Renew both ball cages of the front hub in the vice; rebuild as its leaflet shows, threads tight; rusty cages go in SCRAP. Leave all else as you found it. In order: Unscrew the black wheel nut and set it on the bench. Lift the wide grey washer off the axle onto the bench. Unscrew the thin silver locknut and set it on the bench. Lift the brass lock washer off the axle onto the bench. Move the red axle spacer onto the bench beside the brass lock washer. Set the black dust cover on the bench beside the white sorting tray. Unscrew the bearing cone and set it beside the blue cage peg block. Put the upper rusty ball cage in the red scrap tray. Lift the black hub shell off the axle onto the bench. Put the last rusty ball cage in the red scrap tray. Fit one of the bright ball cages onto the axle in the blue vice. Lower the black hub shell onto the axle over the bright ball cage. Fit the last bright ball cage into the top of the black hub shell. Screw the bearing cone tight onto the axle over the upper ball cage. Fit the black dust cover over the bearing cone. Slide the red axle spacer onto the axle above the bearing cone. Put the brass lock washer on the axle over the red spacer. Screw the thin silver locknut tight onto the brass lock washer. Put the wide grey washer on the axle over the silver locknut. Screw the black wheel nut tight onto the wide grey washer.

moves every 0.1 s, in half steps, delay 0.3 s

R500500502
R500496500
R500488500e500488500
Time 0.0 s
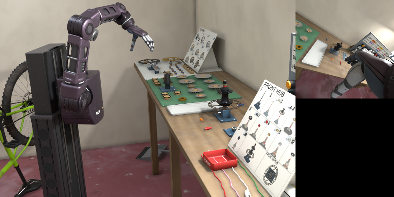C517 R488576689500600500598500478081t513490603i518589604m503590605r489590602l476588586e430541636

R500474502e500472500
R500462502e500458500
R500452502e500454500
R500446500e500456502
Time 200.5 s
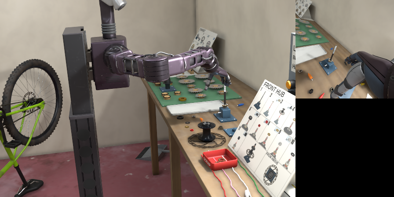C517 R565614646491596525584494554081t513489603i517589604m503590605r490590602l476588586e503574579

R458576428485464493500
R469580449487472494500
R482578468490478495500
R491562486493486498500
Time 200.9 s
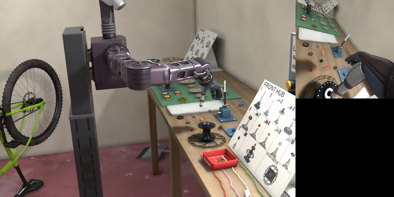C517 R554625627493599510565496576081t513489603i517589604m503590605r490590602l476588586e487578572

R496544495496492499500
R498526501497496499500
hold
hold
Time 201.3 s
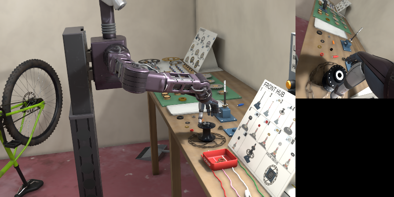C517 R551640620495600504553499585081t513489603i517589604m503590605r490590602l476588586e484580571

hold
R500510500e504490501
R500520500
R499526503
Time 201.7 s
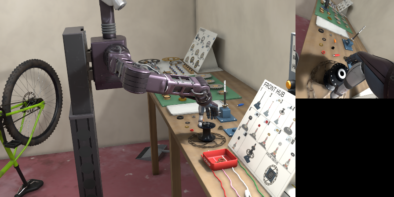C517 R551642620496600503552500585081t513489603i517589604m503590605r490590602l476588586e485581571

R499528503
R499526503
R499520503
R499510503
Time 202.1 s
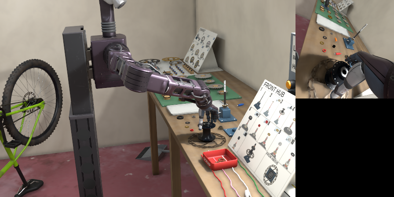C517 R551646620495600503552500585081t513489603i517589604m503590605r490590602l476588586e486580571

hold
R500500500
Rt500505502i500496502m500494500r500494500l500496502
Rt500512502m500488500r500488500l501491505
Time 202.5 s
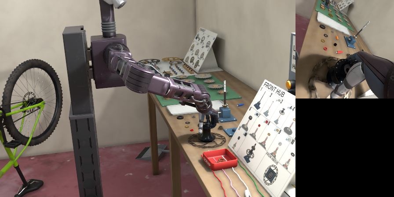C517 R551650620495600503552500585081t513489603i518589604m503590605r490590602l476588586e488580572

Rt500512501i500496501r500488500
Rt500507501i500501500m500489500r500488500l500494503
Rt500500501m500488500r500488500l500492502
Rm500488500r500488500l500491502
Rt500499500i500499501m500501500r500499500l500495501
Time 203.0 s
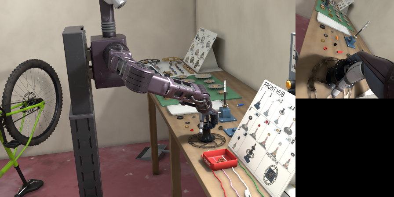C517 R551650620496600503552500585079t512492602i518588605m503579605r490579602l477580590e487580572

Rt500508502i500497501r500507500l500504499
Rt500515503i500495502m500504500
Rt500514502i500495501m500499499
Rt499511502i499493502m500497500
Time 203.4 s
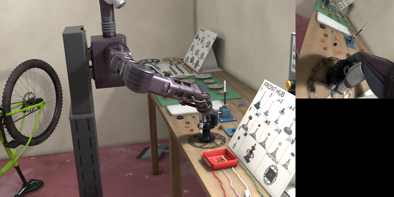C517 R551650620495600503552500585074t513493604i518587605m503572606r490569602l477572592e488580572

Rt499508501i499493502m500496499
R499500503t499508501
R499494503m500498500
R501484502
R501470502
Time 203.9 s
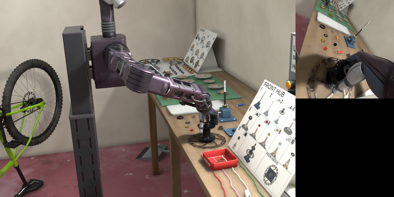C517 R551650620495600503552500585069t513498606i518586605m503573605r490576602l477577591e488580572

R499454503
R499434503t500508501m500497500r500499500l500499501
R499420504
R499416503t501505500i500498500
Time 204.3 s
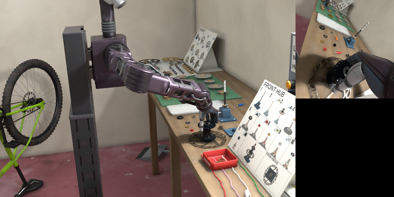C517 R551647620495600503552500585066t512499606i517584606m503573605r490576602l477577591e487580571

R499414503r500499500
R501412502t500502500i500499500r500499500l500499500
R501412502t500497498i501499498m500489500r500490500l500489500
R499414503t500499498i501499498m500488500r500488500l500488500
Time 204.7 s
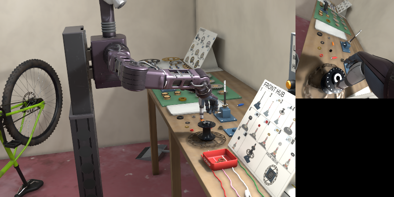C517 R551632620496600503552500585055t513507607i517580607m503570605r490575602l477576591e483578570

R499418503t500500498m500489500r500488500l500489500
R499448503t500507499i500495499r500490500
R501480502t500511500i500490500r500495500l500495500
Rt500512500i500490500r500496500
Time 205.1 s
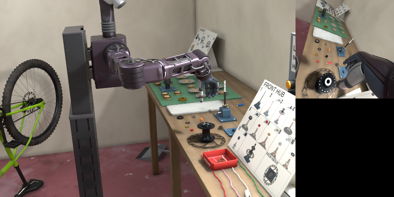C517 R551614620496600503552500585048t513508605i518575607m503562606r490568602l477567592e483576570

Rt500506500i500489500
R499498503t500504500i500494500
R499484503t500503500i500493500
R501462504i500498499m500499499
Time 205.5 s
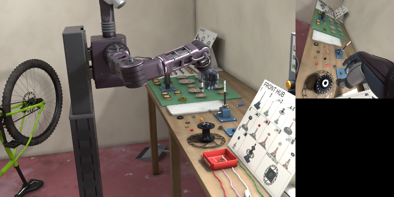C517 R551607620495600503552500585032t513517605i518567606m503557605r490559602l477560592e484575570

R508460516t499501500i500497500m501500500
R514474533t499501500i500498500m501500500
R524488551m500501500
R531496563
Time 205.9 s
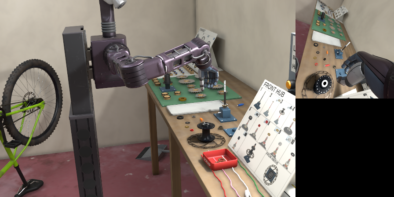C517 R551604620496600503552500585024t513521605i518559606m503557605r490557602l477559592e484575571

R534500573
R534500573
R534500573
R534498573
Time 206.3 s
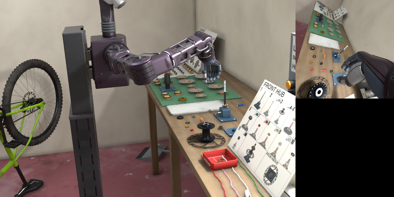C517 R555600629495600503552500585022t512522605i518557606m504557605r490557602l477559592e493573574

R534500573
R534500573e554488540
R535500575e554484545
R532498573
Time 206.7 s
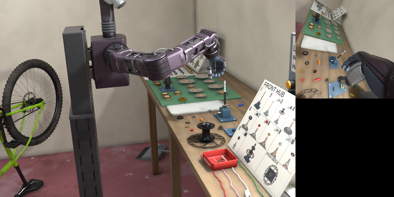C517 R563600643495600503552500585022t512522605i518557606m503557605r490557602l477559592e505572580

R532498572
R532498572
R534500571
R534498571
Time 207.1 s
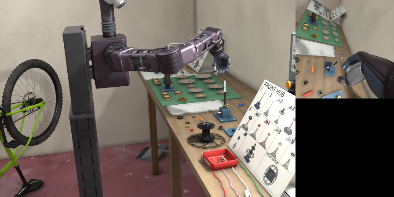C517 R570600658495600503552500585022t512522605i518557606m503557605r490557602l477559592e517569590

R529498564
R524498555
R517500543
R511498530
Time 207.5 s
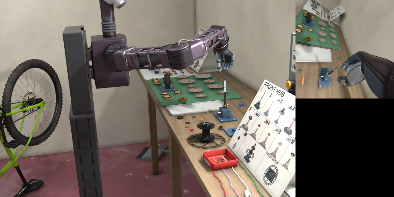C517 R577601673495600503552500585022t512522605i518557606m503557605r490557602l477559592e527568601

R505498515
R500498506
hold
hold
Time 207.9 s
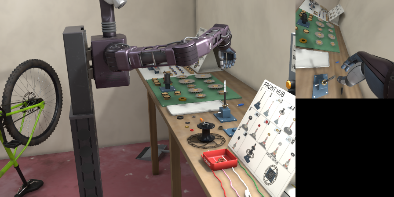C517 R582600682495600503552500585022t512522605i518557606m503557605r490557602l477559592e531568609

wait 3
R496500499
hold
hold
R497498503
hold
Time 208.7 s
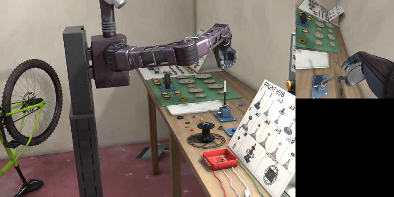C517 R582600682495600503552500585022t512522605i518557606m503557605r490557602l477559592e532568610

R496496499t500492500i500508500m500508501r500508500l500508500
R493488492t500480500i500520500m500519501r500515501l500516500
R484482474t500469499i500530499m500529500r500527501l500523496e485488476
R470486445t500474498i500525498m500525499r500522500l500518495e466494446
R455496416r500515499l500512495e450504424
R444506395r500508498e432516410
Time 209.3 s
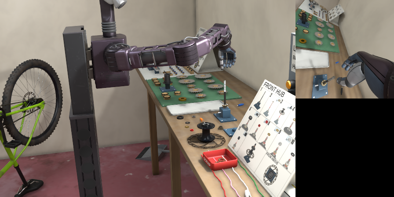C517 R581600681495600503552500585037t512515605i518564606m503565606r490564603l476567592e531568609

R438512384498498501500r500505499l500504498e419516408
R437520382
R438530386
R441544387
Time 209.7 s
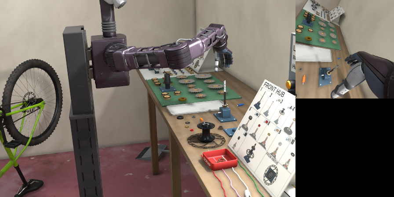C517 R574599665496600503553499585081t512490603i518589604m503589605r490587603l476586587e522568595

R443558393
R448574402
R455588416
R466604434
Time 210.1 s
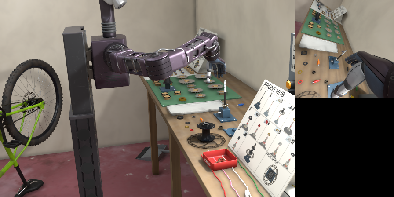C517 R561605641496600503552500585081t512489603i518589604m503589605r490590602l476588586e502573578

R474610452
R486598471
R493582486
R496558495
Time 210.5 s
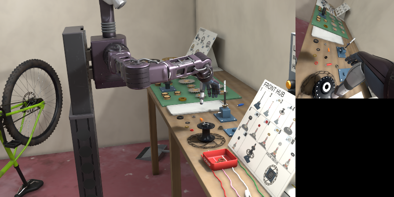C517 R552623623496600503552500586081t512489603i518589604m503589605r490590602l476588586e485577571

R498534501
R501514502
hold
hold
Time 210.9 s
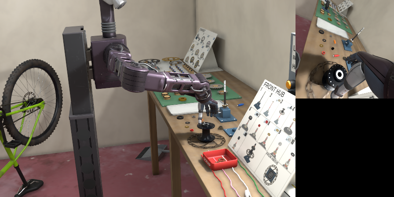C517 R550640619495600502552500586081t512489603i518589604m503589605r490590602l476588586e484579571

hold
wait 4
R501510502
R501520504
R499526504
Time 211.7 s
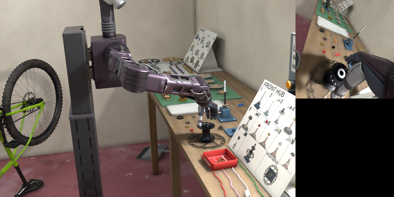C517 R550642619495600502552500586081t512489603i518589604m503589605r490590602l476588586e484580571

R499528503
R498526501
R500520500
R501512502
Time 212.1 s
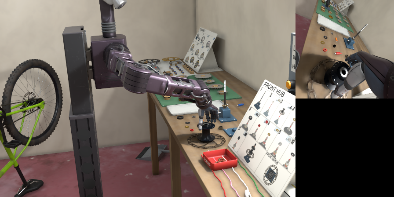C517 R550646619495600502552500586081t512489603i518589604m503589605r490590602l476588586e485580571

hold
hold
Rt500510502i500492502m500493501r500494500l500496502
Rt500517501i500484501m500487500r500488500l500491505
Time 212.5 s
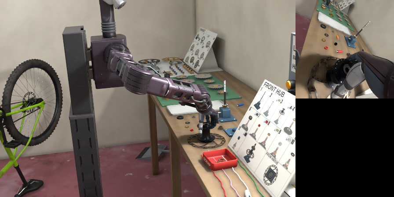C517 R550650619495600502552500586081t512489603i518590604m503589605r490590602l476588586e487581571

Ri500495501r500488500
Rt500511500i500502500m500489500r500488500l500494503
Rt500496500m500488500r500488500l501491502
R499498503m500488500r500488500l501490502
Rt500507500i499496501m500502500r500501500l500498501
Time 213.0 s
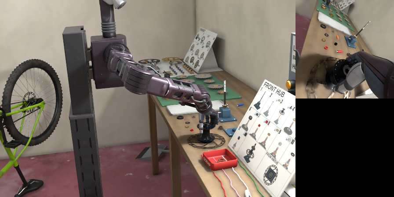C517 R550650619495600502552500586066t512501604i518580605m503579605r490580602l476581589e487581571

Rt501517500i499494501m500504500l500503500
Rt501523499i500492501
Rm500499499
Rt500513500i500491502m500496500r500499500
